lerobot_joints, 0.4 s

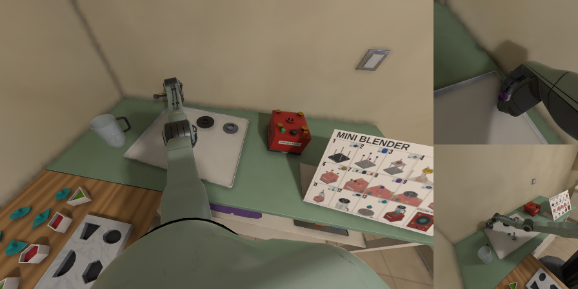R joints 13 71 27 -4 -57 6, 936 -198 25, 7 -2 -100, 95 -32 7, 28, tips 20 32 149, 30 80 150, 8 80 150, -14 48 79. Torso joints 468. Base. Head -29 49. Camera 98 -37 595, 57 -31 -76, -48 -88 0
{"j1.pos": 13.4, "j2.pos": 70.7, "j3.pos": 27.3, "j4.pos": -4.2, "j5.pos": -57.1, "j6.pos": 6.2, "grip.pos": 25, "thumb_x.pos": 19.6, "thumb_y.pos": 32.4, "thumb_z.pos": 148.8, "index_x.pos": 30.5, "index_y.pos": 79.6, "index_z.pos": 150.1, "middle_x.pos": 8.3, "middle_y.pos": 80.0, "middle_z.pos": 149.7, "ring_x.pos": -13.5, "ring_y.pos": 48.3, "ring_z.pos": 79.4, "t1.pos": 468.3, "forward.pos": 0.0, "left.pos": 0.0, "turn_left.pos": 0.0, "pan.pos": -28.6, "tilt.pos": 49.3}

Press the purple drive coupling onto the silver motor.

{"j1.pos": 13.4, "j2.pos": 70.8, "j3.pos": 26.7, "j4.pos": -4.3, "j5.pos": -56.6, "j6.pos": 6.2, "grip.pos": 11, "thumb_x.pos": 19.6, "thumb_y.pos": 41.6, "thumb_z.pos": 148.8, "index_x.pos": 30.5, "index_y.pos": 70.2, "index_z.pos": 150.1, "middle_x.pos": 8.3, "middle_y.pos": 71.9, "middle_z.pos": 149.6, "ring_x.pos": -13.5, "ring_y.pos": 48.5, "ring_z.pos": 78.7, "t1.pos": 468.1, "forward.pos": 0.0, "left.pos": 0.0, "turn_left.pos": 0.0, "pan.pos": -28.6, "tilt.pos": 49.3}
